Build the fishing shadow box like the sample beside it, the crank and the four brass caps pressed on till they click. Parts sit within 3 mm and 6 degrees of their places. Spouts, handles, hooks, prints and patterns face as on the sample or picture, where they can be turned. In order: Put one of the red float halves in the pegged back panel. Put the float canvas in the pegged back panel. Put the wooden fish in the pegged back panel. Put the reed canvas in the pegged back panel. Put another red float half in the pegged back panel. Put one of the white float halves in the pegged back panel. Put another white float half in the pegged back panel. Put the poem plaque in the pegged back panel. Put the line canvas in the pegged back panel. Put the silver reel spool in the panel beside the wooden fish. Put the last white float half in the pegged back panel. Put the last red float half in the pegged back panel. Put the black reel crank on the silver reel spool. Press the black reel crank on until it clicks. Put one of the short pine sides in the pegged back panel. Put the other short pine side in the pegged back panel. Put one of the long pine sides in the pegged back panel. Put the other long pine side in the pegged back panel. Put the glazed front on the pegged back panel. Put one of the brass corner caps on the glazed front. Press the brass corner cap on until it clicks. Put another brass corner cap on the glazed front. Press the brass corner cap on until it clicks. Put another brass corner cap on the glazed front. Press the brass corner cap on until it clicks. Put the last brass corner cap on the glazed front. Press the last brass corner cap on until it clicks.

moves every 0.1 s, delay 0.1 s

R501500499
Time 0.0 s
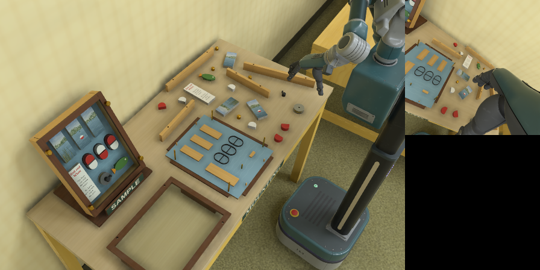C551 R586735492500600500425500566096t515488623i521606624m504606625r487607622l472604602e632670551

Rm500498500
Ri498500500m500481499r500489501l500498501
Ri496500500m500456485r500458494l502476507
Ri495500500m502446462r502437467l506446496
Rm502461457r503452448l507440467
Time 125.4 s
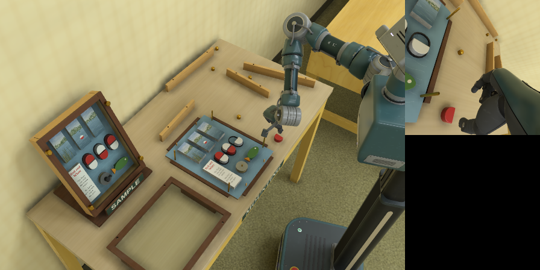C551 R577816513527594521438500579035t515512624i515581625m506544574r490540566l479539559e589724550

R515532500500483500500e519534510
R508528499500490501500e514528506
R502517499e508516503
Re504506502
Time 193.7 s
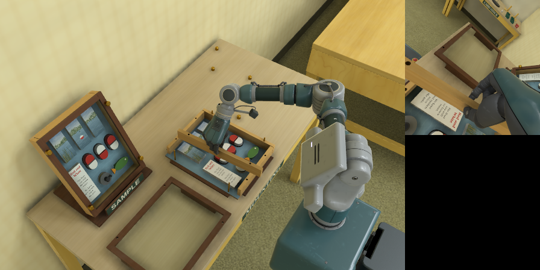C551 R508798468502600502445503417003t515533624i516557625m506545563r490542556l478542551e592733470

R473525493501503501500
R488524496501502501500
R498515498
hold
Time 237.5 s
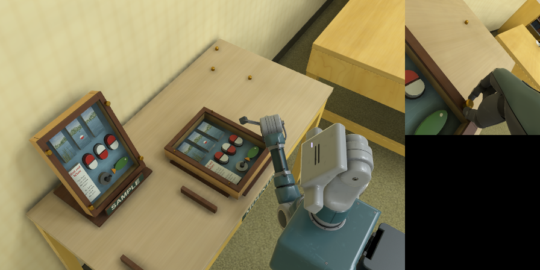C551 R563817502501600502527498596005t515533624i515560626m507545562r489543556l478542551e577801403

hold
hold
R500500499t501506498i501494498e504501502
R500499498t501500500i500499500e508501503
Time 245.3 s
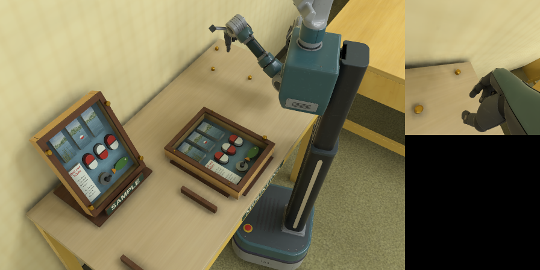C551 R530808634500600500492500600016t515525624i515569626m506544575r490540566l478539560e591800565

hold
hold
R499490504t500496500i500503500
R497482510500499500500
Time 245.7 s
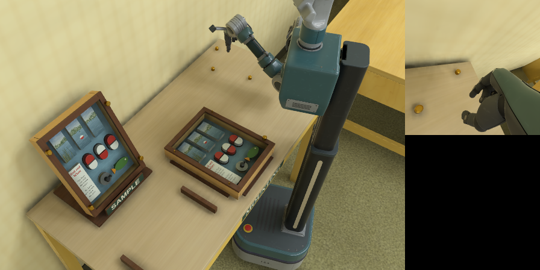C551 R530807635500600500492500600017t515524625i515569626m506544575r490540566l478539560e590800566

R491481525500496500500
R486489539500492500500
R483498550500488500500
R482507552500486500500
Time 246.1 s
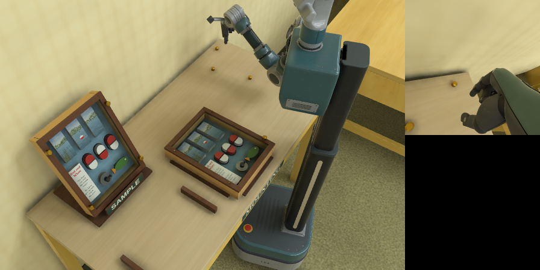C551 R525803649500600500483500598021t515521625i515571626m506544575r490540566l478539560e585795577

R484522546501485500500
R487537536501486501500
R492546522501488501500
R496545512501490501500
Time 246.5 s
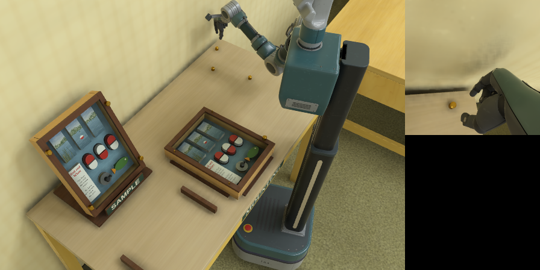C551 R520815665500600499465501594021t515521625i515572626m506544575r490540566l478539560e584790585

R499539504501493500500
R500530500
R500517498
hold
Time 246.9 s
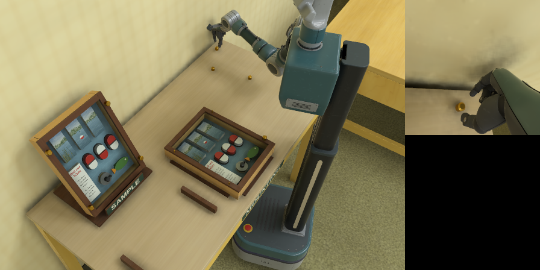C551 R519828666500600500459500591021t515521625i515572626m506544575r490540566l478539560e585791584

hold
R501499499
hold
R500501498t500506500i499494500
R500504498500500501500
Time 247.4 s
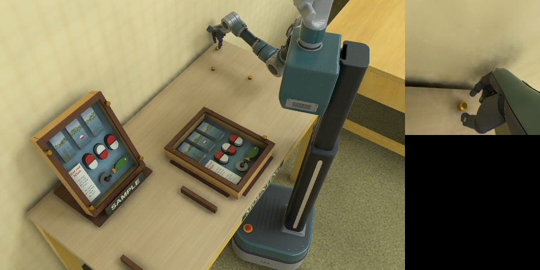C551 R519828666500600500459500591019t515523625i515570626m506544575r490540566l478539560e585791583

R500507497t500506500i500493500
R500509498t500505500i501493500
R500509498t500505500i501493500
R500507498t500504500i501493500
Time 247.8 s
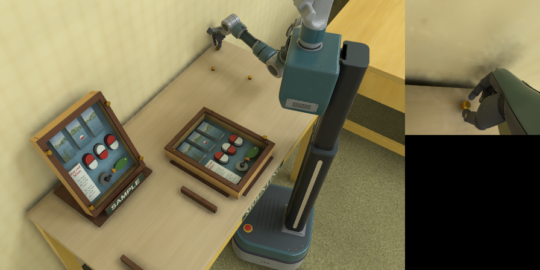C551 R519831666500600500459500591007t515530625i516561626m506544575r490540566l478539560e585792582

R500504499t500505500i501493500
R501503499t500504499i500495498m500500499
Rt501509497i501491496m500500497r500500498l501501498
Rt502513496i502488495r500500497
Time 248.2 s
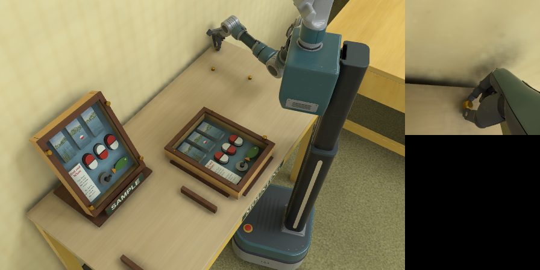C551 R519833666499600500459500591006t515531625i516559626m506544574r490540566l478539559e585792582

Rm500500497l501501497
Ri502489496m500500497r500500497
Rm500500497r500500497l500500498
R500498498m500500497r500500497l500500498
R501490498
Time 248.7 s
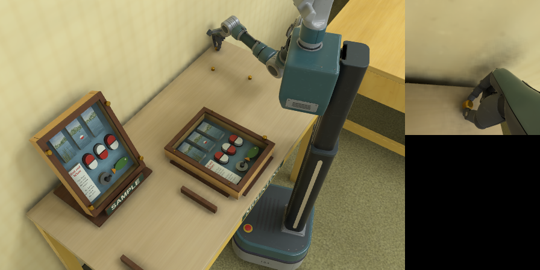C551 R519833666500600500459500591005t515531624i516559625m506544569r490540561l479540555e585792582

R500479498m501500497r500501497l500501498
R500464495501497500500
R498456489500494500500m500500497r500501497l500501498
R495452475500492500500
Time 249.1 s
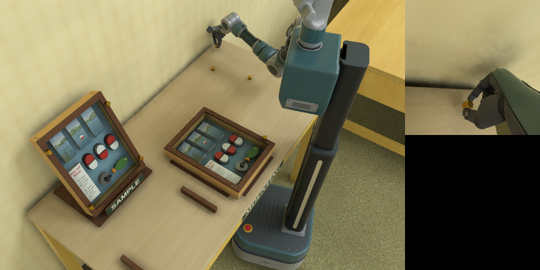C551 R518824665500600500457499590005t515531624i516559625m507544566r490541558l478541553e586791584

R491455462500490500500m500500497r500501498l500501498
R487468447500489500500
R485481439500488500500
R484493434499487500500
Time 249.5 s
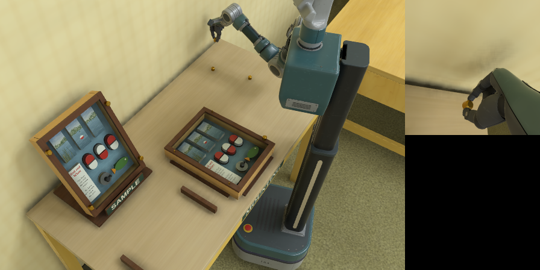C551 R514808649500600501445499584006t515531624i516559625m507544563r490542556l478542551e588794580

R483498433500486500500
R484501433499485500500e508509481
R484500433499485500500
R484499434499485500500
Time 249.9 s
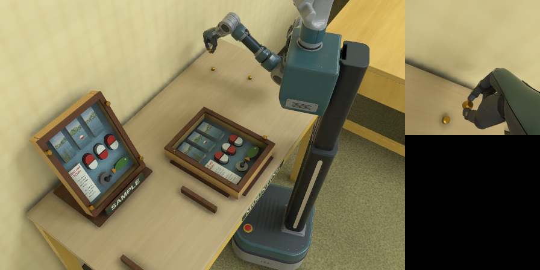C551 R508808623500600500430499571005t515531624i516559625m507544563r490542556l478542551e591798571

R483500434500484500500
R484500434500484500500
R484499434500484500500
R484499434499484500500
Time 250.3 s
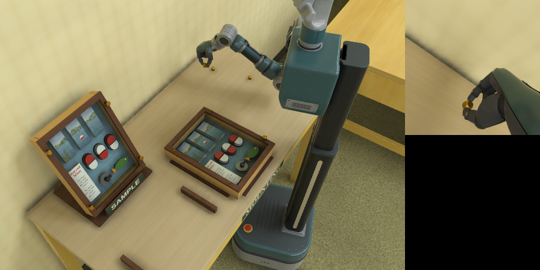C551 R501808596500600501416500555005t515531624i516559625m507544563r490542556l478542551e591800564

R483499434500483500500
R483499434500483500500e493499500
R484499434500483500500e491499502
R485500435499484500500e487499501
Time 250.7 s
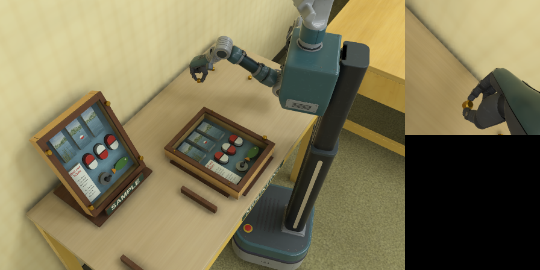C551 R494807570500600501406500534005t515531624i516559625m507544563r490542556l478542551e587800562

R484500434499484500500e482499500
R483499434499485500500e477497502
R483500434500485500500e474495502
R484499434499485501500e469493504
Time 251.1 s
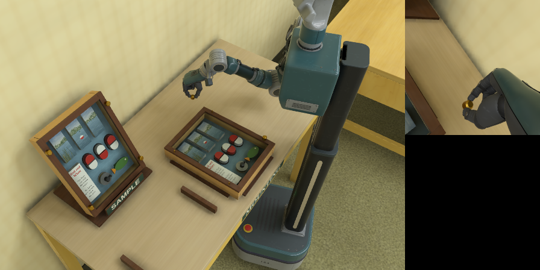C551 R487808544500600501401500513005t515531624i516559625m507544563r490542556l478542551e578800561

R484499433499485501500e465490506
R484499434499486500500e457485510
R484499434500487500500e452480508
R484501435500488500500e456484493
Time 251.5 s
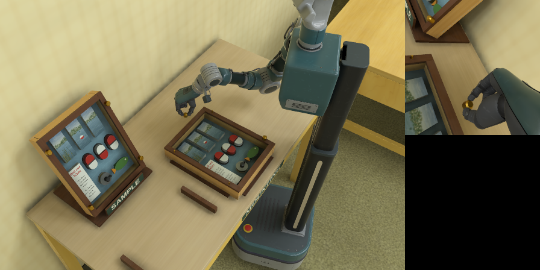C551 R480808518500600501400500493005t515531624i516559625m507544563r490542556l478542551e562794564

R484502435499489500500e465490474
R486504439499491500500
R488507447499492501500
R492514464500495501500
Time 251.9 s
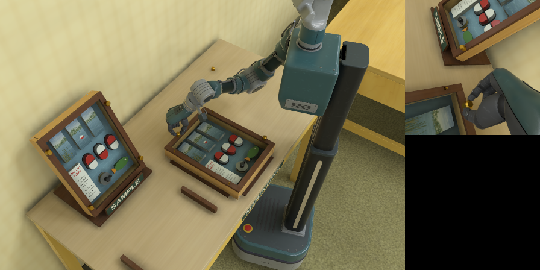C551 R474809493500600501402501479005t515531624i516559625m507544563r490542556l478542551e550791552

R495517479500497500500
R498512491
R500505497
hold
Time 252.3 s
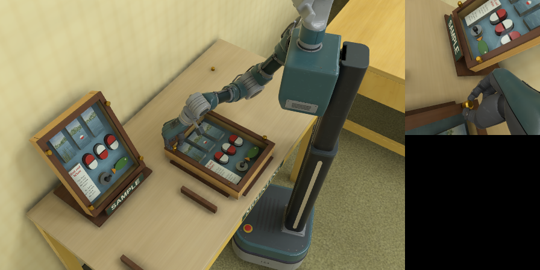C551 R472814486501600501403501475005t515531624i516559625m507544563r490542556l478542551e550791549

hold
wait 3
R500500500
hold
hold
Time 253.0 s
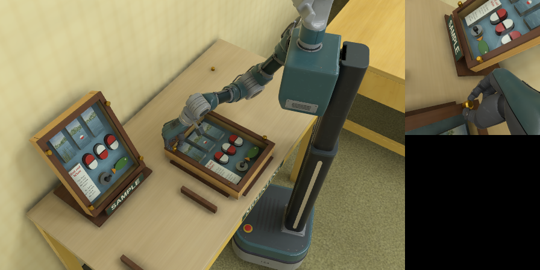C551 R472815486500600501403501475005t515531624i516559625m507544563r490542556l478542551e550791549

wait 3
R500501500501500500500
R500503500
R500505500
R501506499
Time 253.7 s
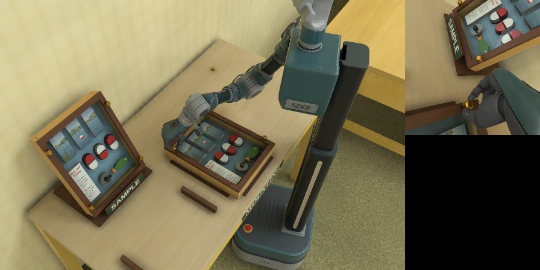C551 R471815486500600501403501475005t515531624i516559625m507544563r490542556l478542551e550791549

R501506499
R501505499i501490497m500501500r500501500
R501504500
hold
